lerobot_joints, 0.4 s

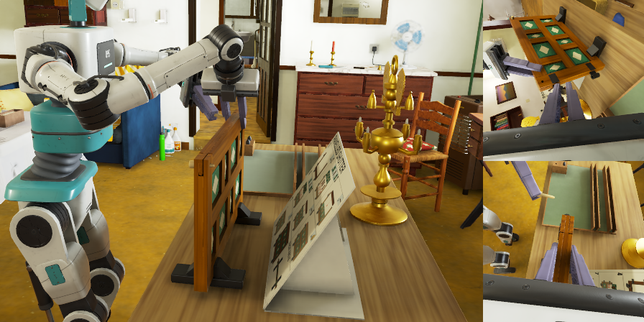R joints 74 56 -51 87 -72 90 -48, 518 -232 266, 11 59 -80, 99 -17 1, 25. L joints 79 39 -83 127 -137 41 -48, 451 -74 255, 46 -77 -44, -17 41 -90, 12. Torso joints 387. Base. Camera 499 -1497 546, 3 96 -29, 100 -2 3
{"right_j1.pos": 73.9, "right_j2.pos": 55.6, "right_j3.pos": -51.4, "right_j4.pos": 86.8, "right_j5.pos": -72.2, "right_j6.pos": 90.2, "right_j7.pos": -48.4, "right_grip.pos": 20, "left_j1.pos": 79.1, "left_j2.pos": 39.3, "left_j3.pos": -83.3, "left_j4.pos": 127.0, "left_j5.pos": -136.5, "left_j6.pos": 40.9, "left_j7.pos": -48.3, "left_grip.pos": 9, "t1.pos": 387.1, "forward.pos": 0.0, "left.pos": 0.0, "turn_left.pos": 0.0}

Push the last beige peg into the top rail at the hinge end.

{"right_j1.pos": 72.0, "right_j2.pos": 56.2, "right_j3.pos": -51.6, "right_j4.pos": 87.1, "right_j5.pos": -72.3, "right_j6.pos": 88.9, "right_j7.pos": -49.4, "right_grip.pos": 0, "left_j1.pos": 80.6, "left_j2.pos": 24.1, "left_j3.pos": -84.8, "left_j4.pos": 120.7, "left_j5.pos": -144.8, "left_j6.pos": 45.7, "left_j7.pos": -52.4, "left_grip.pos": 0, "t1.pos": 386.2, "forward.pos": 0.0, "left.pos": 0.0, "turn_left.pos": 0.0}
